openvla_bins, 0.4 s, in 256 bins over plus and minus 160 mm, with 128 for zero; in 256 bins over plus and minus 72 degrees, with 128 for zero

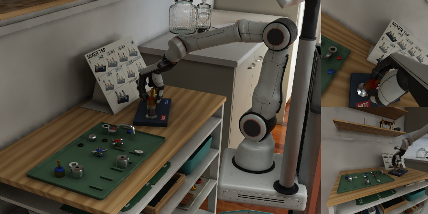R -39 -36 1958, 0 91 40, -79 -25 56, 37, tips 22 37 177, 34 96 178, 9 96 178, -14 57 94, -30 55 85. Base. Camera 857, 1 -92 -40

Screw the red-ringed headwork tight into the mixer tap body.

128 128 127 127 127 128 67 128 130 128 128 126 128 128 126 128 128 128 128 128 128 128 128 128 128
